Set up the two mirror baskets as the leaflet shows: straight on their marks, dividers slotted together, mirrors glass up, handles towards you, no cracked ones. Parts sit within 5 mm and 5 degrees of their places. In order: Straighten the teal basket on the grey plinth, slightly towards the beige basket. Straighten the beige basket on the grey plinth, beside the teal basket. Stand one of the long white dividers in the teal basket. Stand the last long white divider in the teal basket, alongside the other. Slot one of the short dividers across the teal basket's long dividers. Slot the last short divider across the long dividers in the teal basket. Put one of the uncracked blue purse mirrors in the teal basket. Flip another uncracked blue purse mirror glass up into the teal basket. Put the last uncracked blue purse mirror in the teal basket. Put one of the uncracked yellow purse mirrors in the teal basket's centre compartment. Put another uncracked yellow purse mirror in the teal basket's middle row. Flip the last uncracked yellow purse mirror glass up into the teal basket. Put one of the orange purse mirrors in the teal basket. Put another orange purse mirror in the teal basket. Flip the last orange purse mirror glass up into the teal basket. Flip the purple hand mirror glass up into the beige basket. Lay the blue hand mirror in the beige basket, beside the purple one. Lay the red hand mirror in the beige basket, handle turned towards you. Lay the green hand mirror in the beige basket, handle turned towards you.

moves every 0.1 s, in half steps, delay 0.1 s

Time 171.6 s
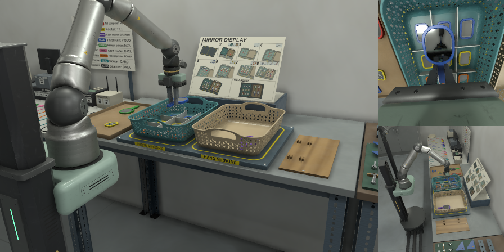C519 R483591593500600500588500452016e425486541

R567500415
R567498415
R567500415
R566500413
R566500413e534498478
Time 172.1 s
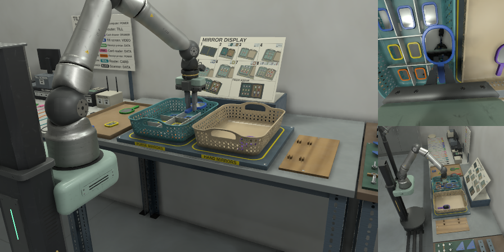C519 R504591566500600500588500452016e438481531

R567500415e534502483
R565508416
R564518417
R555544429
R543566444
